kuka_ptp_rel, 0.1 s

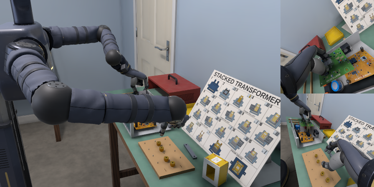R joints 74 73 -88 86 140 -54 -52, 514 -331 952, -13 40 -91, 69 70 20, 36, tips 15 21 124, 24 72 126, 6 72 126, -10 40 66, -22 39 60. L joints 89 24 -103 115 42 -86 103, 513 32 947, 9 1 -100, -99 -9 -9, 11, tips 15 -33 124, 24 -59 125, 6 -59 125, -10 -42 56, -22 -42 51. Torso joints 705. Base. Camera 244 -1076 1397, 22 90 -37, 97 -24 -2

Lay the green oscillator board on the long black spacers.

R: PTP_REL {A1 0.31, A2 0.07, A3 0.03, A4 0.13, A5 -0.17, A6 -0.17, A7 0.38}
R: GRIP(36.2)
L: PTP_REL {A1 -0.29, A2 -4.00, A3 0.10, A4 -2.43, A5 0.50, A6 -1.01, A7 1.16}
L: GRIP(0.0)
SET_torso({t1 -2.5})
